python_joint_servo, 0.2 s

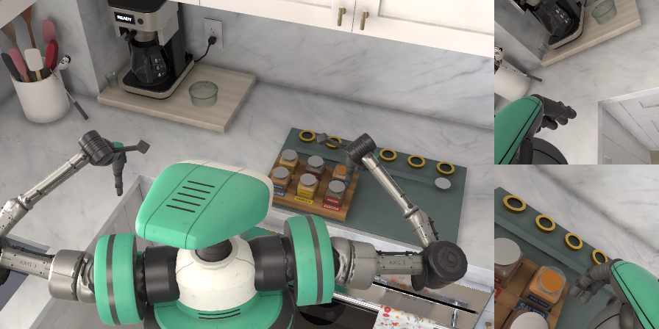R joints -23 75 49 131 62 -90 57, 409 -404 127, 2 7 -100, 86 -51 -2, 53, tips 15 13 124, 24 81 125, 7 80 125, -10 40 66, -21 39 60. L joints 112 78 -70 135 85 -92 57, 392 229 221, 0 0 -100, -100 0 0, 96, tips 15 12 123, 21 -106 124, 4 -106 125, -13 -107 122, -28 -104 102. Torso joints 251. Base. Camera -659 -8 1258, 71 -7 -70, -11 -99 -2
right.servo_j([-0.404, 1.301, 0.858, 2.279, 1.088, -1.575, 0.990])
right.gripper.move(0.053)
right.move_thumb(0.015, 0.013, 0.124)
right.move_index(0.024, 0.081, 0.125)
right.move_middle(0.007, 0.080, 0.125)
right.move_ring(-0.010, 0.040, 0.066)
right.move_little(-0.021, 0.039, 0.060)
left.servo_j([1.947, 1.354, -1.229, 2.357, 1.488, -1.602, 0.989])
left.gripper.move(0.096)
left.move_thumb(0.015, 0.012, 0.123)
left.move_index(0.021, -0.106, 0.124)
left.move_middle(0.004, -0.106, 0.125)
left.move_ring(-0.013, -0.107, 0.122)
left.move_little(-0.028, -0.104, 0.102)
torso.move(0.251)
base.move(0.000, 0.000, 0.000)

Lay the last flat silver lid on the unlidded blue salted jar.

right.servo_j([-0.420, 1.241, 0.898, 2.143, 1.070, -1.529, 0.801])
right.move_middle(0.007, 0.081, 0.125)
left.servo_j([1.944, 1.356, -1.231, 2.358, 1.486, -1.599, 0.988])
torso.move(0.252)
